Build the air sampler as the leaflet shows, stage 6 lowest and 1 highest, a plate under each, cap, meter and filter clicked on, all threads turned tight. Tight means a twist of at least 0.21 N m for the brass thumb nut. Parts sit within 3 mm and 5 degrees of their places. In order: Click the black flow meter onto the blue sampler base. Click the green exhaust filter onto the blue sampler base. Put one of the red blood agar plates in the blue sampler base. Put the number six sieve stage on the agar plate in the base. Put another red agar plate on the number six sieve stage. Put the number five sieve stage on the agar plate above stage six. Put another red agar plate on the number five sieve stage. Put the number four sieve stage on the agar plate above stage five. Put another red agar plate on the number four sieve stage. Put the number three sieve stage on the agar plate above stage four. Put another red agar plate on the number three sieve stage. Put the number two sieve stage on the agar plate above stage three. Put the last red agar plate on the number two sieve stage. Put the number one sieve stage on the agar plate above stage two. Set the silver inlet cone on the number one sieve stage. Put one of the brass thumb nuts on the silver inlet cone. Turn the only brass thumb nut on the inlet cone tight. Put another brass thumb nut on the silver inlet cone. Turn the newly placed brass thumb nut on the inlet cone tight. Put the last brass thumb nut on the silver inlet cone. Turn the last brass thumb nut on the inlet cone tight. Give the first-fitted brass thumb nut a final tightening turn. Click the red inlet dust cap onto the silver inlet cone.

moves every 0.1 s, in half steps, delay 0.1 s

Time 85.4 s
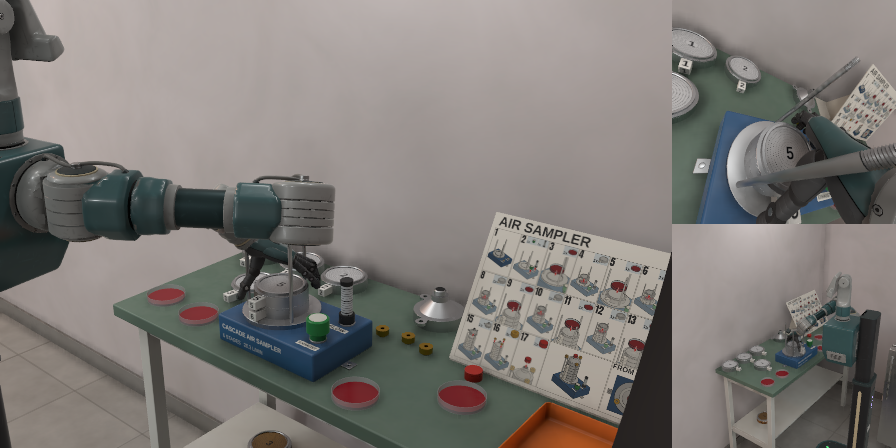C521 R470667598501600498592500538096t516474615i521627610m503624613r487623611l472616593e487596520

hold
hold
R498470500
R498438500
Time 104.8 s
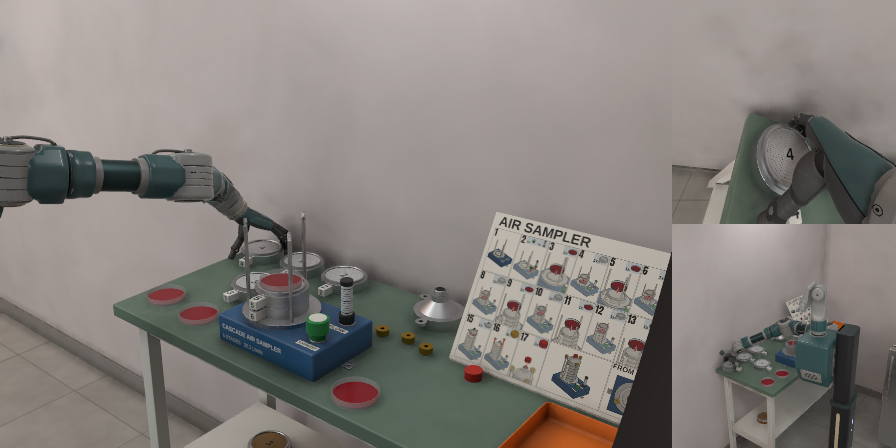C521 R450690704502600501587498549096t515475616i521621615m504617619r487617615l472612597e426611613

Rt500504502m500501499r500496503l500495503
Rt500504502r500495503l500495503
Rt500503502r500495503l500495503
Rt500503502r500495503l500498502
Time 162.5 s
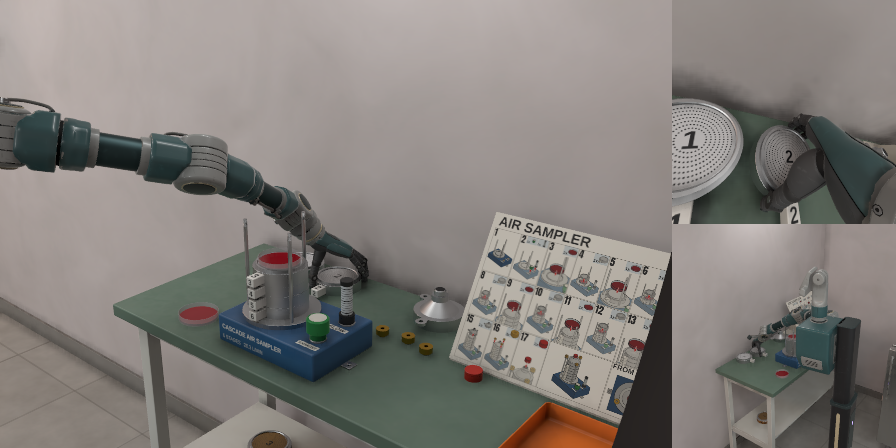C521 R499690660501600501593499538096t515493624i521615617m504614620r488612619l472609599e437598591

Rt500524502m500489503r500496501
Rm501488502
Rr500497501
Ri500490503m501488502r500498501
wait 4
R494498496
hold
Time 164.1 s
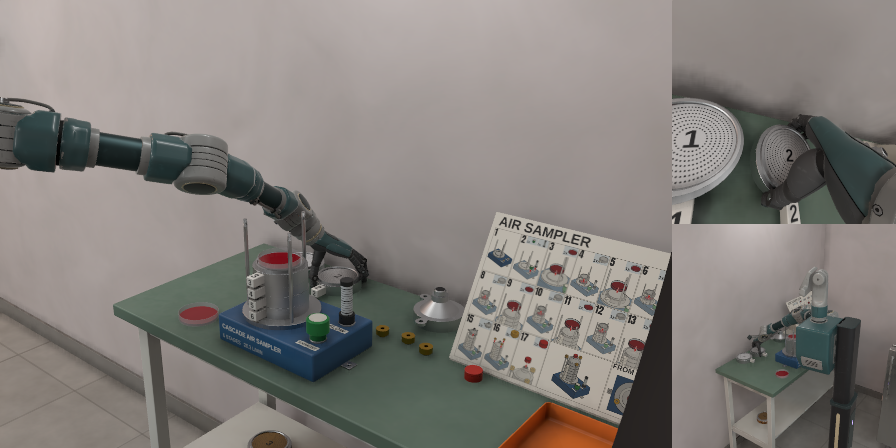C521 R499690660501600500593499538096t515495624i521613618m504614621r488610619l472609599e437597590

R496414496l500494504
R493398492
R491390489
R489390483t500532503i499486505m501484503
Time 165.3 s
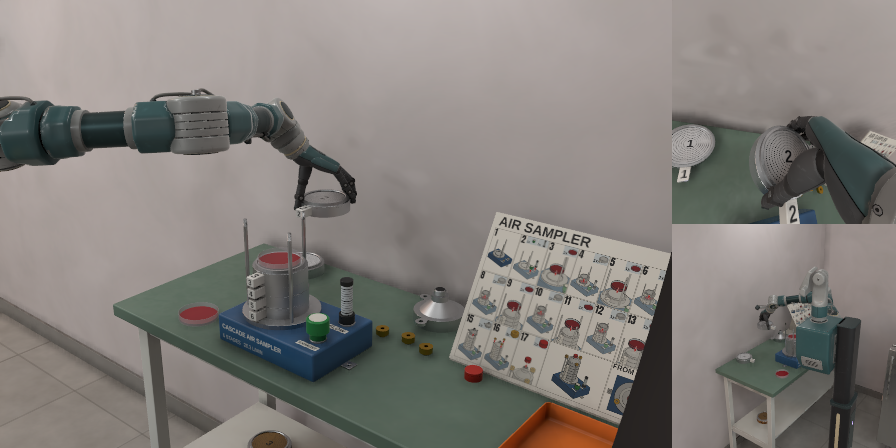C521 R491634644502600500592498538096t514493625i522613620m504613623r487610620l472603603e442570555

R456452413
R456464409
R453474405500498502500r501496501
R451482403
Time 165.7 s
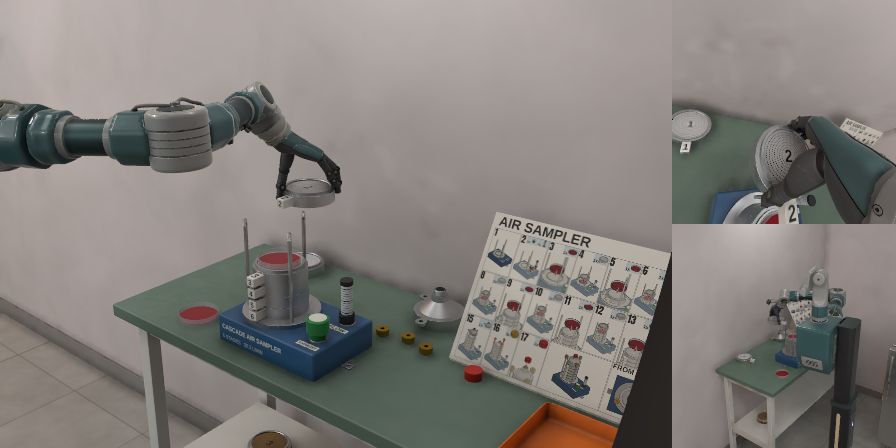C521 R482623626502600500592498538096t516495625i521613620m504613623r487610620l472603603e438572535

R451494401
R453502405498500500500
R462506420e449538431
R470508442e458536451
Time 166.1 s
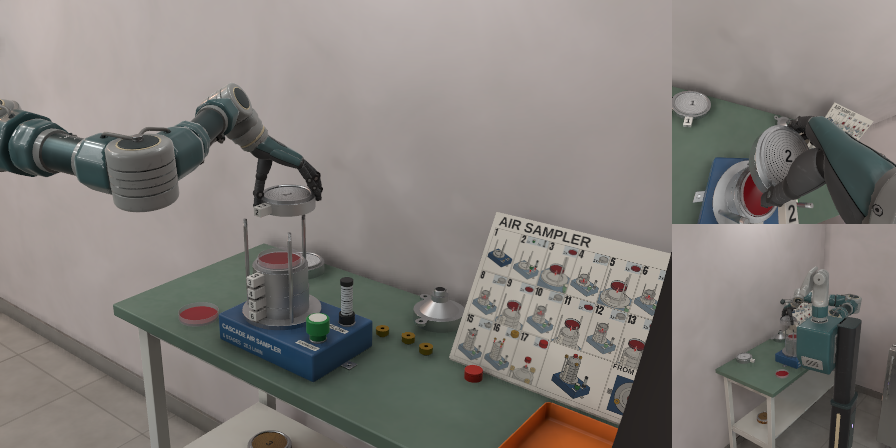C521 R474621608501600501592498539096t516495625i521613620m504613623r488610620l472603603e427580515

R482506469t498532502e474524470
Re491506491
hold
R498498500
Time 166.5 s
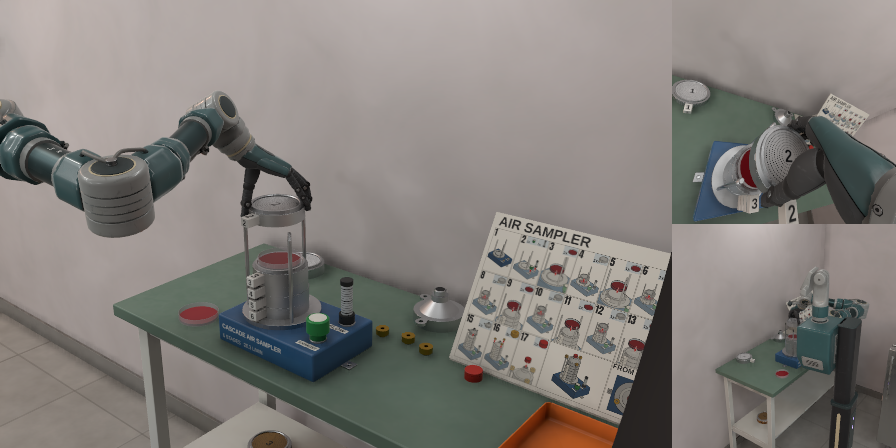C521 R469622598501600501592499539096t515494625i521613620m504613623r488610620l472603603e422585508

hold
R498502500
R502524504498500500500
R506550506496500500500
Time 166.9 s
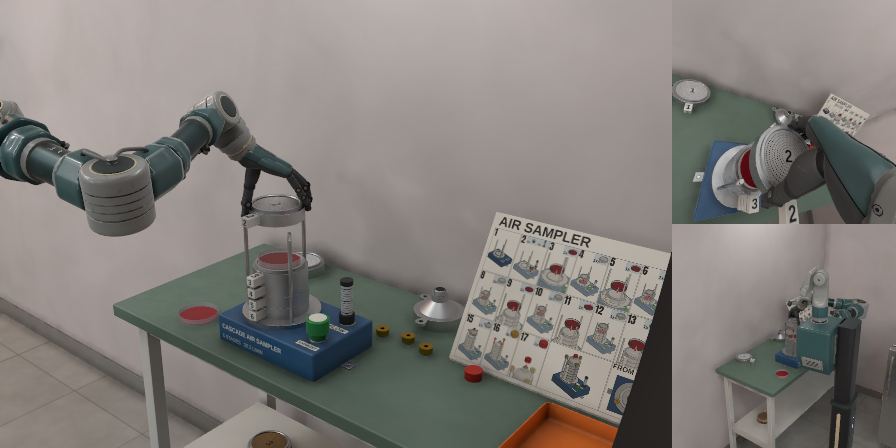C521 R469623598501600500592499539096t515494625i521613620m504613623r488610620l472603603e422585509

R504576504
R500588502498500498500
R496576500
R496552500
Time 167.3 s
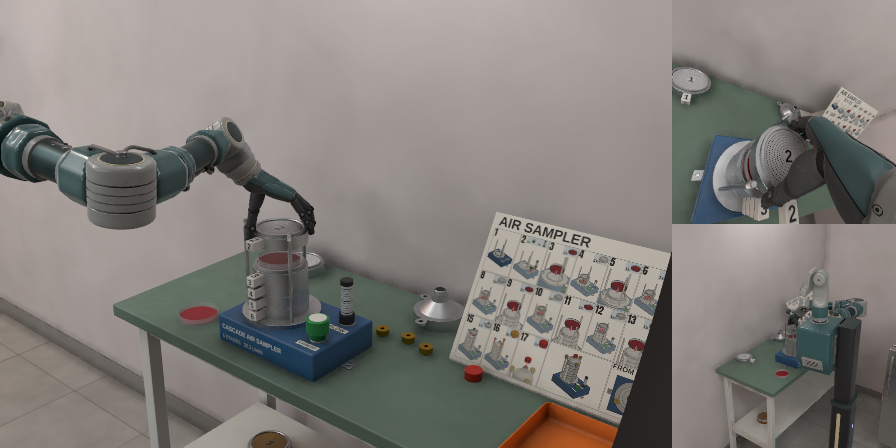C521 R470635599500600498592500539096t515494625i521613620m504613623r488610620l472603603e423583510

R496526500
hold
R496498498
hold
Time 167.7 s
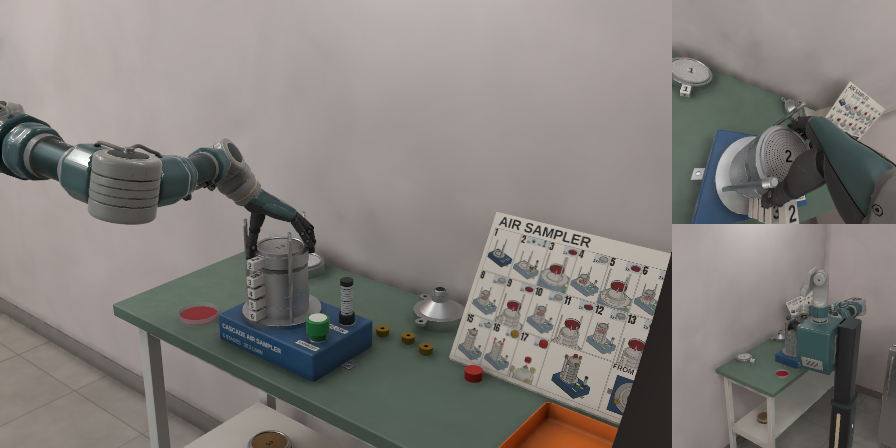C521 R470645599501600498592500539096t515494625i521613620m504613623r488610620l472603603e424582511

Ri498487504m502485502r501495502
R496504500500498500500
R496510500
R496512500500498500500
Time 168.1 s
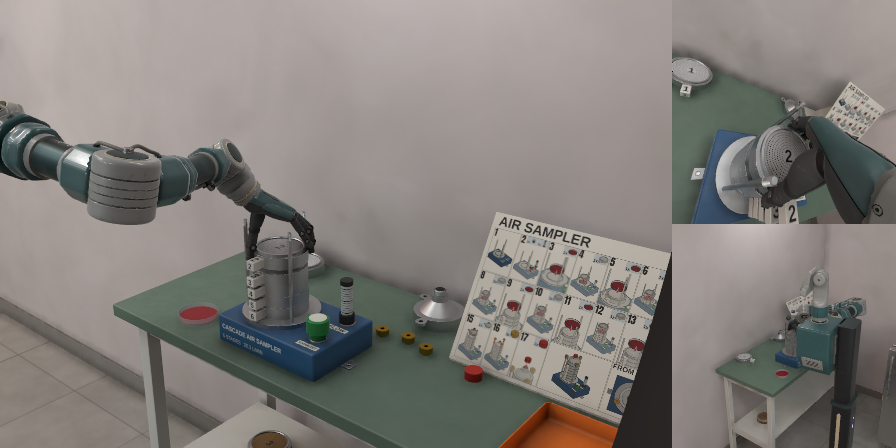C521 R470645599501600498592500539096t515494625i521613620m504613623r488609620l472603603e424582510

R498510500t499525503i499490503m501488502
R498506500t500508502i500497501m500496501r500499500
Rt500499500i500501500m500501500r500501500
Ri500501499m500501499r500502499l500501499
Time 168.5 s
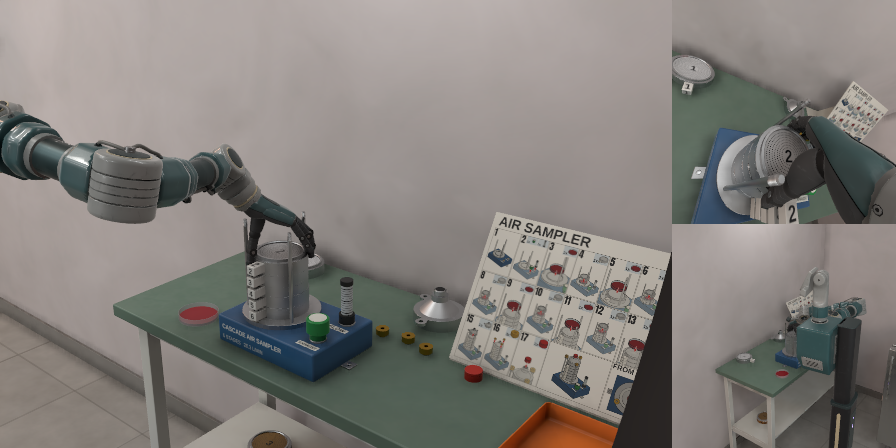C521 R470647599502600498592499540096t515493624i521613619m504613623r488610620l472603603e424582511

Rt500501500i500502499m500502499r500502499l500502499
Rt499500500i500502498m500502498r500502498l500504498
Rt500496498i500506496m500505496r500505496l499509494
Rt500484492i500511491m500508493r500510493l500512491
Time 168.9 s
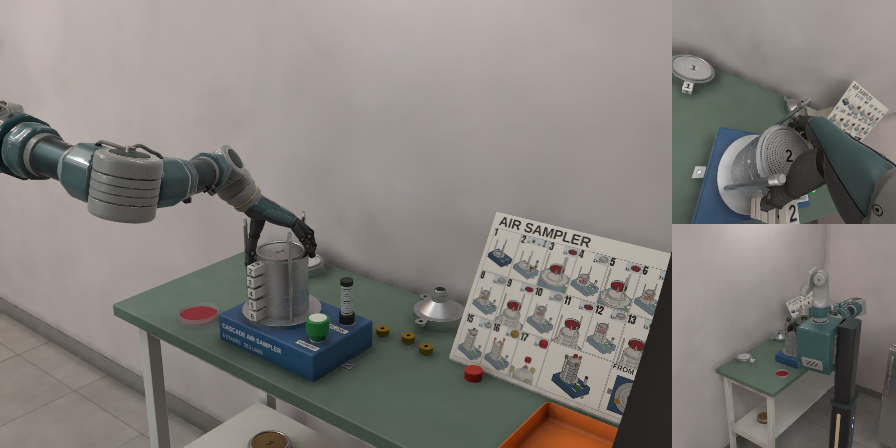C521 R470648599501600498592500540096t515490624i521617618m504616621r487612619l472605602e424582511

Rt503478487i500512490m500509491
Rt501483490m500506495r500508494l500506495
Rt498493495i500503498m500501499l499505495
Rt498499499i500499502m500499501l499504496
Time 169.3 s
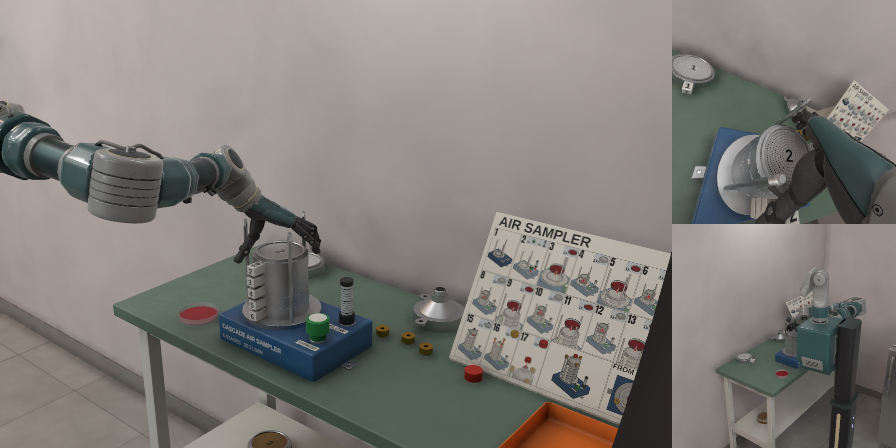C521 R470648599501600498592500540096t517470613i521629607m504625613r487623611l472616593e424582511

Ri500496504
Ri500495504
Ri500496503l500502498
hold
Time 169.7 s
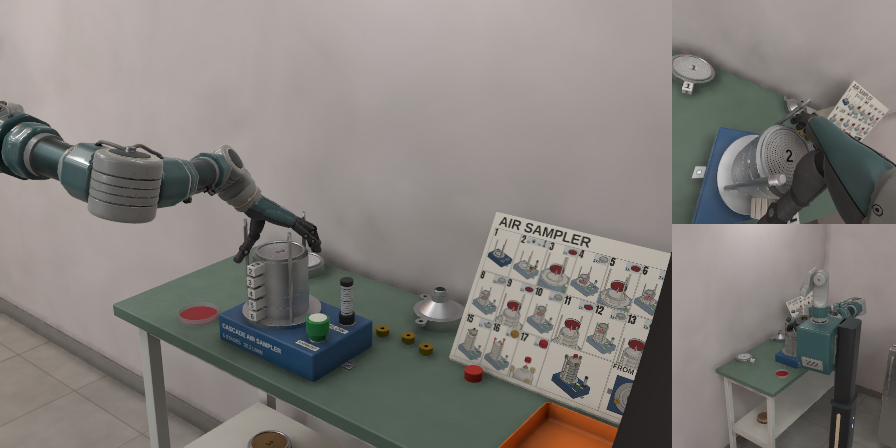C521 R470648599501600498592500540096t515470612i521625611m504624614r487624610l471619591e424582511

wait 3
R498500500
hold
hold
R498498500
hold
R498492500
R496468500e494510496
R496440500t500503501i500497502m500496502r500498502l501497503
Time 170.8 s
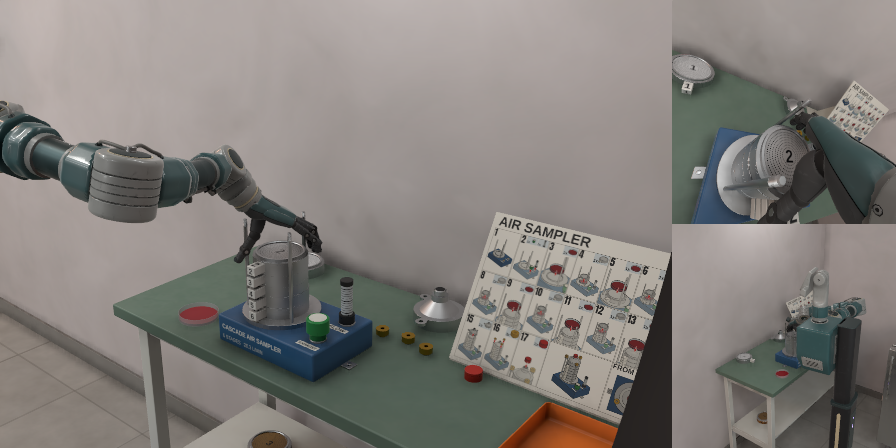C521 R470648599501600498592500540096t515470612i521624613m504624614r487624610l471620589e424582511

R496412500500504500500t500507504i500491506m500491506r500492506l501492507
R494396500500508500500t500511507i500488508m500487508r500489508l501489510
R488388505500516500500i500488508m500488508r500488508l500489509
R479388510500522500500i500489507m500489506r500488507l500491507
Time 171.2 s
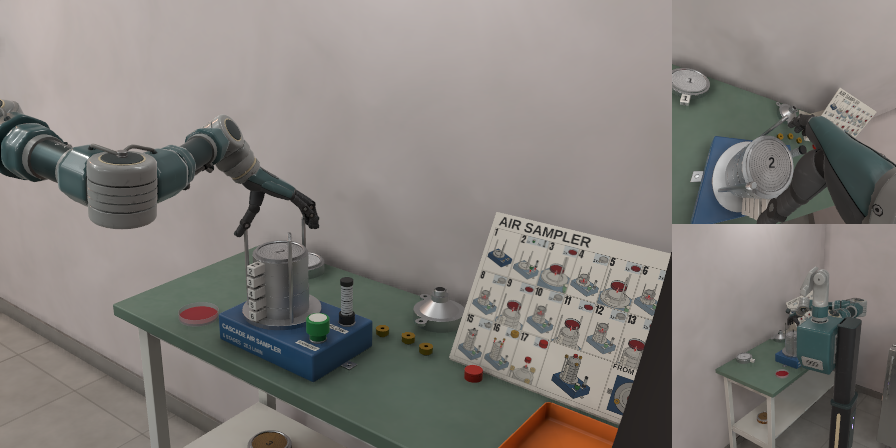C521 R470631599501600498593500537096t515476616i521616618m504616619r487618615l472613596e423583510

R459398519500526500500t500504502i500495503m500495503r500495503l500496503
R442412528500526502500t500505502i500495502m500496501r500495502l500497502
R423444540500526502500t500506503i500499501m500501500
R409478548500526500500t500504501i500494502m500496501
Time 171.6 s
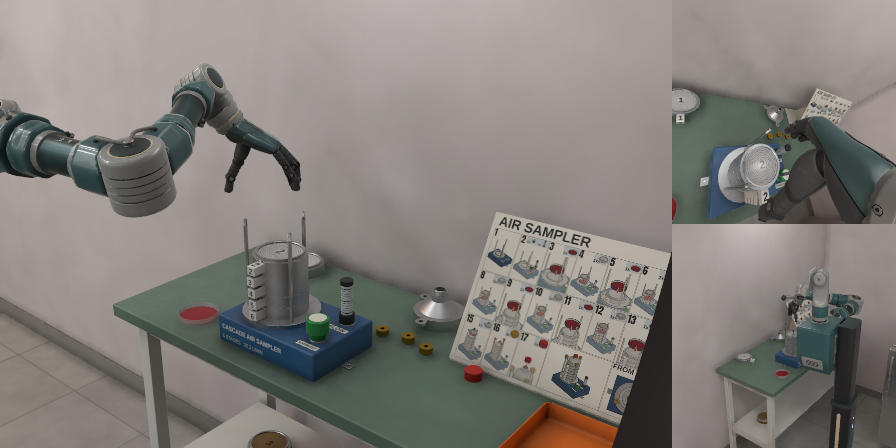C521 R465612602501600499597499523096t515482620i521607624m504607625r487608621l472605602e428579517

R407520551500526500500t500499500i500499500m500499500
R411550546500526500500t500503501i500499500m500499500e531466572
R423572540500526502500t500514504i500497501m500498501e529472572
R434582533500526502500t501501501i500505498m500501500
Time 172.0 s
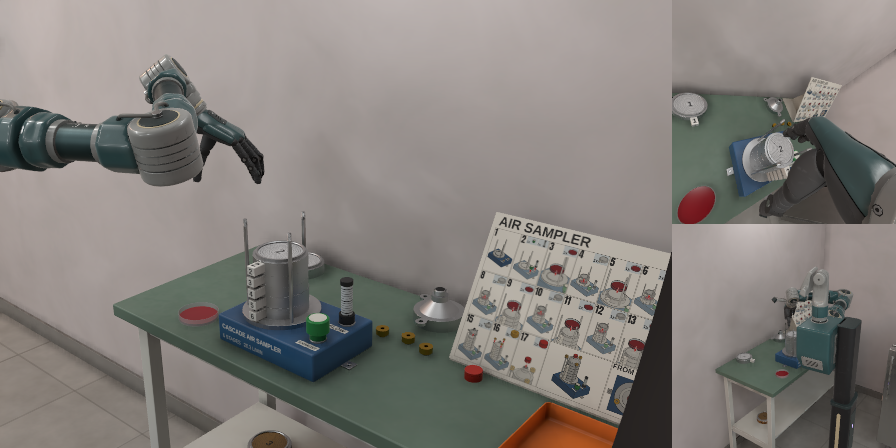C521 R445612612501600499600500502096t515486622i521600626m504605625r487606622l472604603e436572531

R442594528500526502500t500501500i500503499m500499500
R452600523502528500500t500494499i500506498m500501500
R459602521502528500500m500501500
R465606516502526500500m500501500
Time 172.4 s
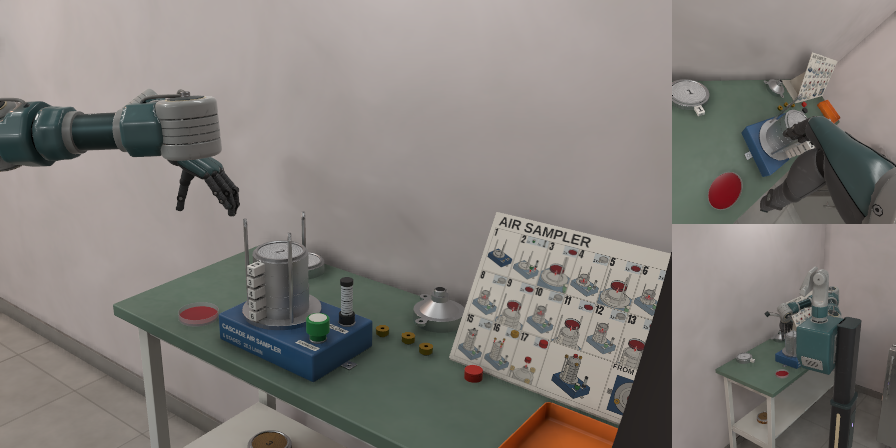C521 R433631618500600499599500483096t515490624i521600626m504604625r487606622l472604603e442570549

R471608512502526500500i500504499e507530572
R479608510502526500500
R484608507500526500500
R488604505500524502500
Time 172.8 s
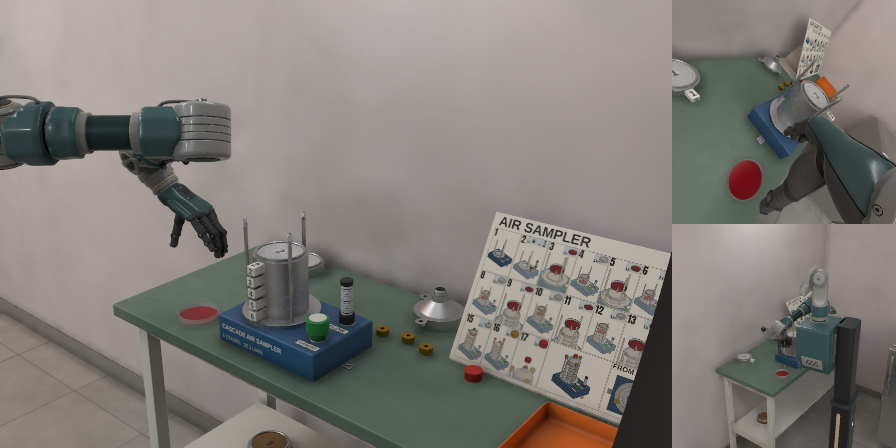C521 R427654621500600500593500464096t515488623i521604625m504605625r487606622l472604603e443577566

R492588503502520500500
R494566500502516500500
R496536500500510500500
R498512500500504500500
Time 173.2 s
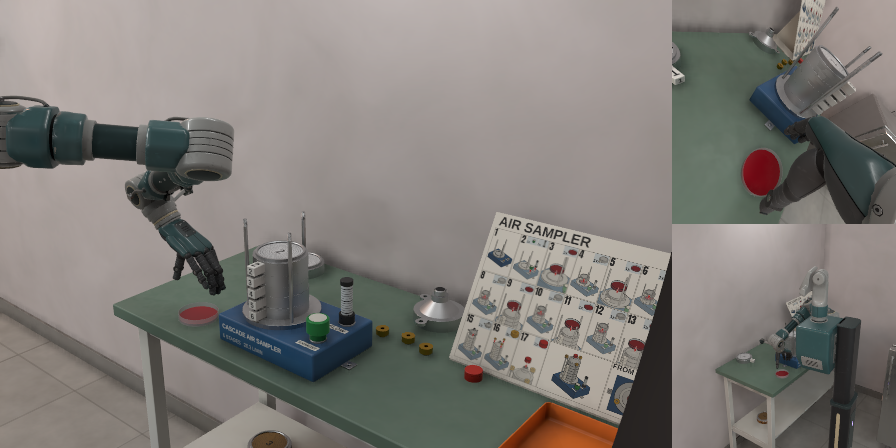C521 R426673622500600500587500451096t515488623i521605625m504605625r487606622l472604603e442587574

hold
hold
R496518502
R496540506
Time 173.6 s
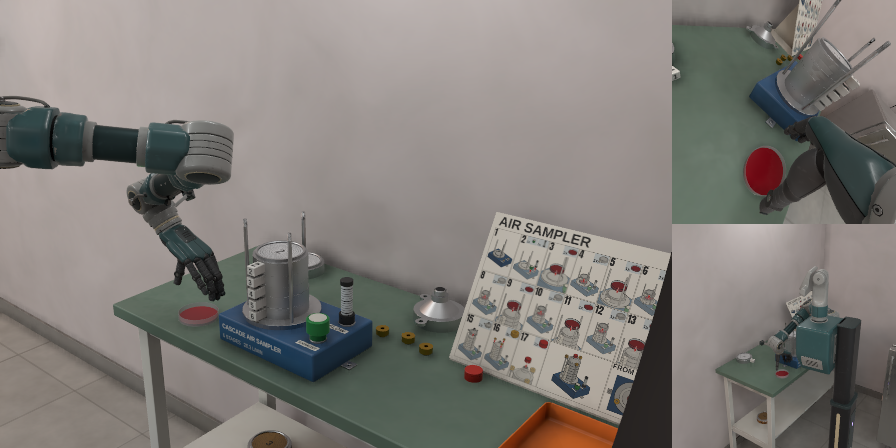C521 R426675622500600500586500449096t515488623i521605625m504605625r487606622l472604603e442588575

R496554506
R496552502
R496542500
R498530498t500507501i500499500m500498500r500497500l500498501
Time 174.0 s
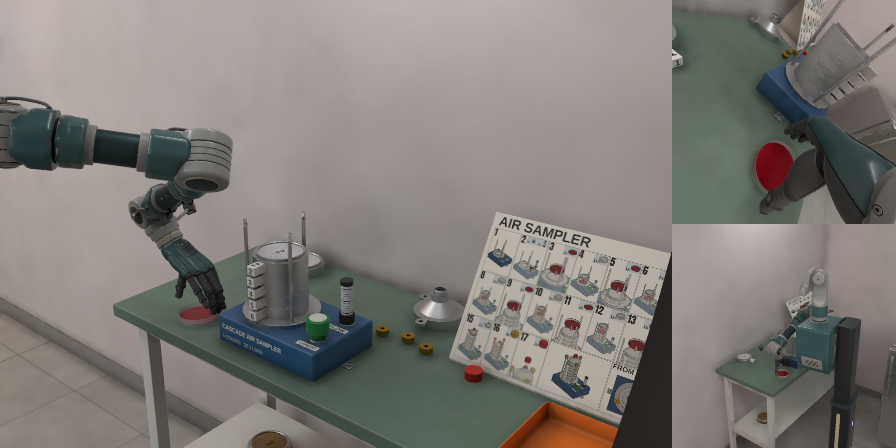C521 R426685623500600500586500449096t515488623i521605625m504605625r487606622l472604603e440593579

R498516498t500509501i500493501m500492500r500492500l500494503
R498504500t500508501i500491501m500488500r500488500l501493504
Rt500506500r500495500l500496502
R498498500500498500500t500504500i500496500m500495500r500495500
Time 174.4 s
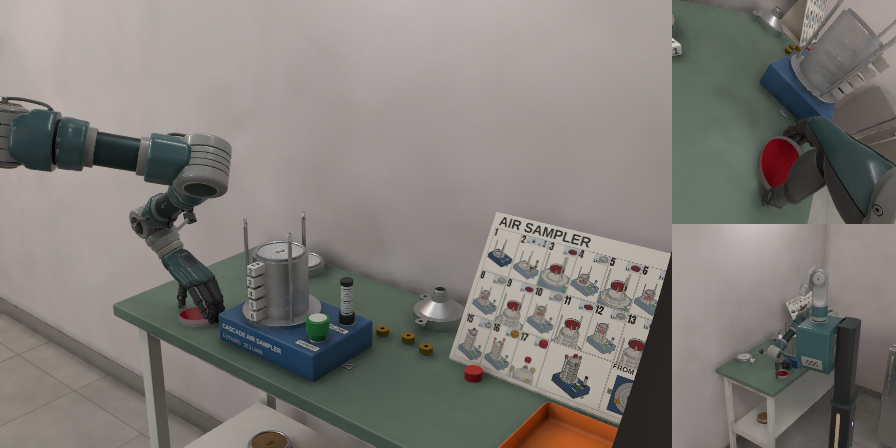C521 R426689623500600500586500449087t515497624i521598626m504598625r488598622l472599605e440595580

Ri501500500m501500500r500496500l500496502
Rt500509502i500497501m500498500
Rt500516502i500494501m500496500
Rt500518501i499492501m500494500
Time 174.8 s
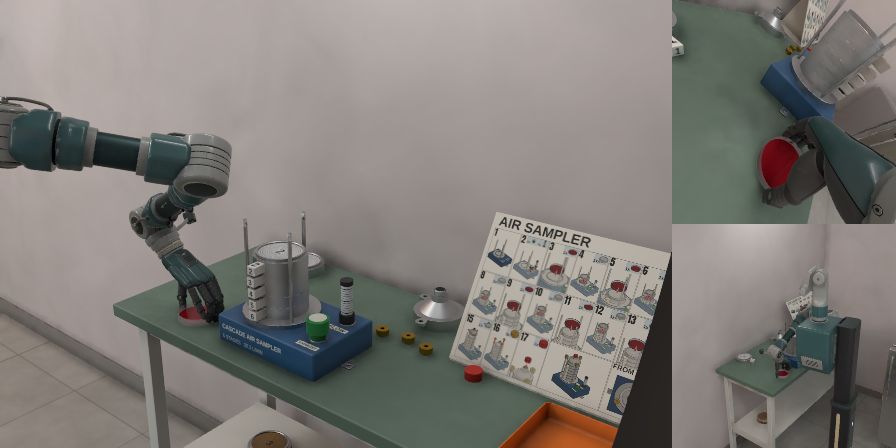C521 R426689623500600500587500450082t515499624i521595626m504596625r488592622l472594608e440595580

Rm500493500r500497500
hold
R498494498t499515501
R498472498500498500500i500493501r501496500
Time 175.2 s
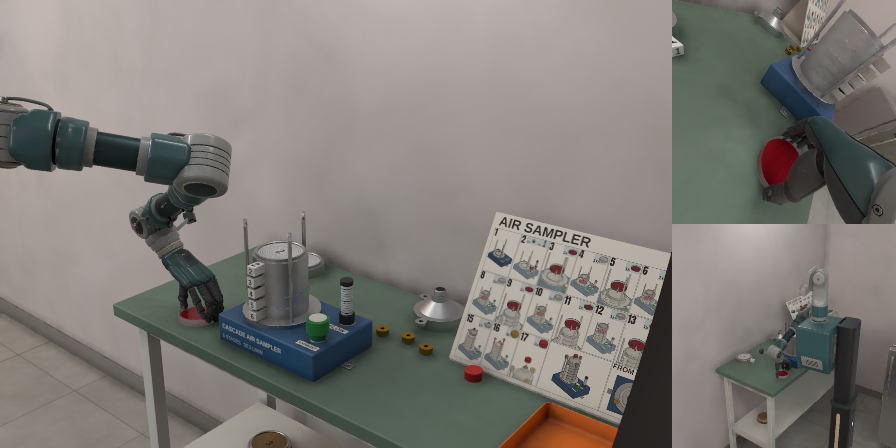C521 R426689623500600500586500450079t516501625i521594626m504596625r487592622l472593608e440595580

R498446500500494500500
R498418500500484498500
R500400498500476498500e515442459
R504392496500472500500e513434451
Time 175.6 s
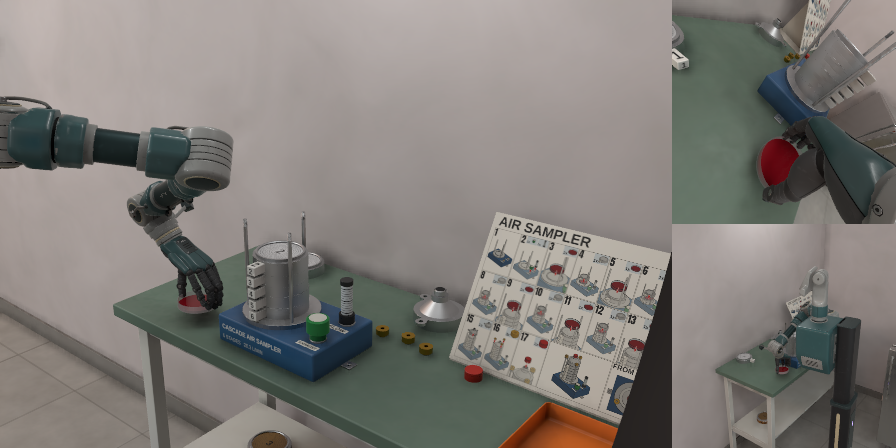C521 R426679623500600500589500455079t516501625i521594626m504596625r488592621l472593608e441590576

R508390493500472500500
R511390491500472500500
R513390491500472500500
R519392489500472500500
